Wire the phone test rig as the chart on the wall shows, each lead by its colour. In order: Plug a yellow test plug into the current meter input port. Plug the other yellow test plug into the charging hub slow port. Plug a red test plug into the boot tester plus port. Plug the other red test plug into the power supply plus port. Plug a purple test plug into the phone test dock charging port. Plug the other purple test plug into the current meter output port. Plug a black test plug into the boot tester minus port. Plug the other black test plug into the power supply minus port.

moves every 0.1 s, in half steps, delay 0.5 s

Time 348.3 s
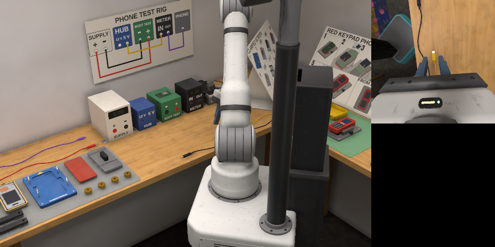C530 R522729645472594480442500581028e534601599

R500512500
hold
hold
hold
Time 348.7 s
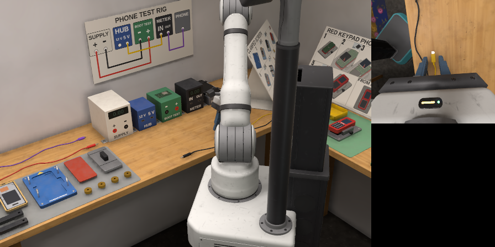C530 R521737645472594480442500581028e534605605

R500500500500500500472
hold
hold
hold
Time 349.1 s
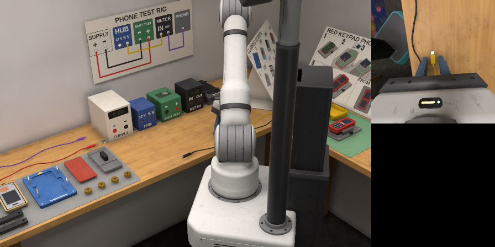C530 R522741645473594480442500581028e534607607

hold
hold
R500496500
R505476503
R510452507
